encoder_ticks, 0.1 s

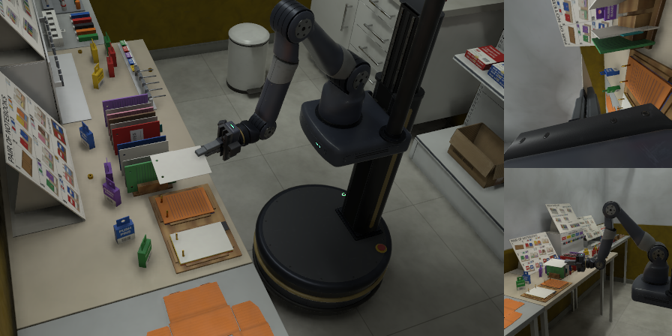R joints -14 52 111 -1 -72 83, 602 140 149, 96 26 -4, 0 -13 -99, 1. Torso joints 507. Base. Camera 961 1247 1182, -31 -66 -68, -93 37 7
1890,2645,3313,2032,1234,2993,1,507,0,0,2048

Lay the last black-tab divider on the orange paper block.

1851,2745,3272,2073,1157,3040,0,507,0,0,2048
